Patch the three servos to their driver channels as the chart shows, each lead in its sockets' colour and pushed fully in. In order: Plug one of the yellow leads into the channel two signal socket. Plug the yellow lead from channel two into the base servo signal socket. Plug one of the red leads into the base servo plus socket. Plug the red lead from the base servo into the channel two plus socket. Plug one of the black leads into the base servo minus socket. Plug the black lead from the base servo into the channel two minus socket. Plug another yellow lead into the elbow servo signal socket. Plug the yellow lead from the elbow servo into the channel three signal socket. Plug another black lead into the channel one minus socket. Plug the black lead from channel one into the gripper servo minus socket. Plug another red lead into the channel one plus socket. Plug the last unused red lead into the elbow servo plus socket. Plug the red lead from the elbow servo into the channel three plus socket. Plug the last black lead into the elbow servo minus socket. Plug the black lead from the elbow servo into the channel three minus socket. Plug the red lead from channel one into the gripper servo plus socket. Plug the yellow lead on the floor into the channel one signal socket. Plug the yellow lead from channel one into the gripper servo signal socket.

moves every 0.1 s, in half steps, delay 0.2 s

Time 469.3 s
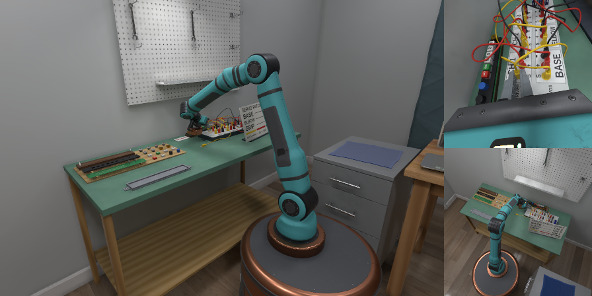C520 R474606653545560566582500443010

R513502506498500501500
R512504504
R509508503
R506510501
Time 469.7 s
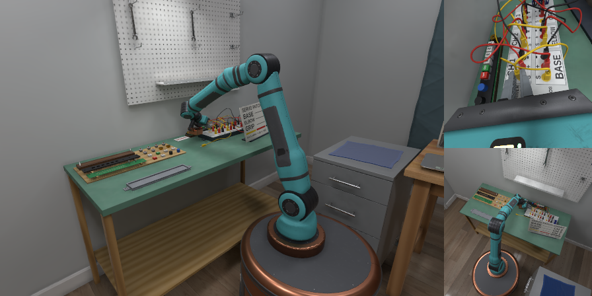C520 R476607654545561566582500443010

R504512499
R502512499
R502516499
R502516499
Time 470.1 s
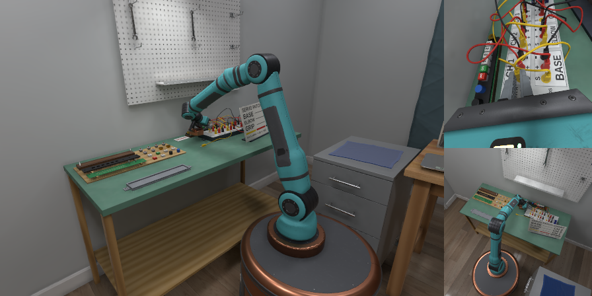C520 R477608654545561565582500443010

R502518499
R502518499
R503520501
R501524502
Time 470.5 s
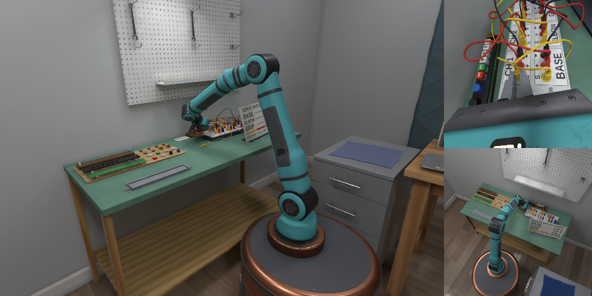C520 R477610654545560566582500443010

R503522501
R502498499500500500500
R503498501498500501500
R503498501497500502500
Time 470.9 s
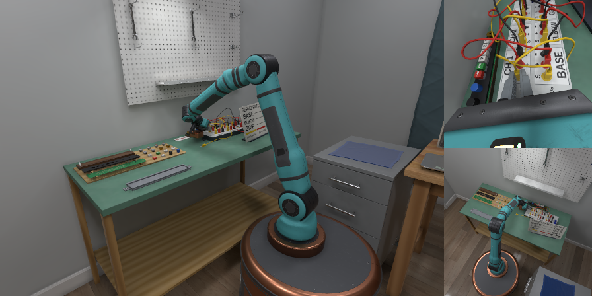C520 R476611654545559567582500443010

hold
hold
hold
R502498499500500500510
